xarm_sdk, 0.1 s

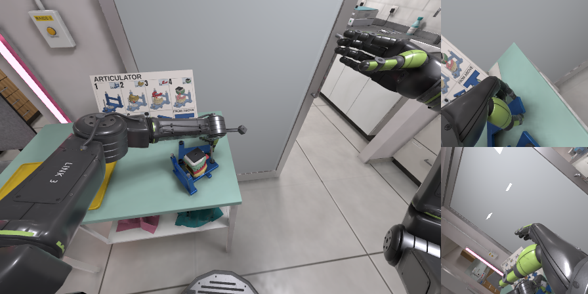R 473 -229 461, 10 99 10, 99 -11 12, 96, tips 15 -12 123, 21 106 124, 4 106 125, -13 107 122, -28 104 102. L 616 81 26, -2 13 -99, -98 -21 -1, 23, tips 14 -20 124, 15 -70 125, 6 -45 63, -10 -43 56, -22 -42 51. Base. Camera 104 3 567, 69 5 -73, 7 -100 0
right.set_servo_cartesian([472.8, -229.3, 460.5, 49.5, -81.0, -145.5])
right.set_gripper_position(850)
right.move_thumb(14.9, -12.0, 123.1)
right.move_index(21.1, 105.6, 124.2)
right.move_middle(3.9, 106.3, 125.3)
right.move_ring(-12.5, 106.7, 121.6)
right.move_little(-28.1, 104.4, 102.2)
left.set_servo_cartesian([616.3, 80.7, 26.2, -179.7, 7.5, -77.6])
left.set_gripper_position(204)
left.move_thumb(14.3, -19.9, 124.4)
left.move_index(15.2, -70.3, 125.4)
left.move_middle(6.2, -45.5, 62.9)
left.move_ring(-9.8, -43.1, 55.9)
left.move_little(-21.8, -41.8, 50.5)
base.move(0.0, 0.0, 0.0)

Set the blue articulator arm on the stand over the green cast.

right.set_servo_cartesian([472.6, -228.7, 460.7, 50.3, -81.0, -146.3])
left.set_servo_cartesian([613.0, 95.6, 38.9, -179.8, 7.2, -77.6])
left.set_gripper_position(67)
left.move_thumb(14.3, -30.9, 122.4)
left.move_index(16.2, -60.2, 123.4)
left.move_middle(6.3, -44.7, 63.5)
left.move_ring(-10.0, -42.6, 55.8)
left.move_little(-21.1, -41.0, 51.0)
